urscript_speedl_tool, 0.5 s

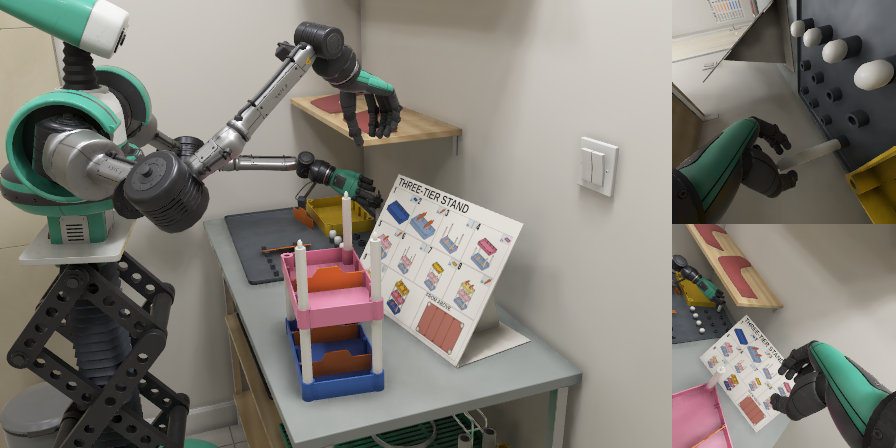R 47 252 1149, 10 99 12, 65 -16 75, 29, tips 15 25 124, 21 69 125, 4 69 125, -12 70 122, -28 72 109. L 88 578 1763, 82 46 34, -38 0 92, 32, tips 15 -24 124, 24 -70 125, 6 -71 125, -10 -40 66, -21 -39 60. Base. Camera 694, -1 34 94, 100 4 0

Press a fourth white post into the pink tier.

speedl(in_tool([0.000, 0.000, 0.000, 0.00, 0.00, 0.00]), a=5) # right
rq_move(176) # right
set_thumb([0.000, 0.000, 0.000]) # right
set_index([0.000, 0.000, 0.000]) # right
set_middle([0.000, 0.000, 0.000]) # right
set_ring([0.000, 0.000, 0.000]) # right
set_little([0.000, 0.000, 0.000]) # right
speedl(in_tool([0.000, -0.001, 0.009, 0.00, 0.00, 0.00]), a=5) # left
rq_move(186) # left
set_thumb([-0.001, -0.009, 0.000]) # left
set_index([0.000, 0.010, 0.000]) # left
set_middle([0.000, 0.008, 0.000]) # left
set_ring([0.000, 0.000, 0.000]) # left
set_little([0.000, 0.000, 0.000]) # left
set_base([0.000, 0.000, 0.000])
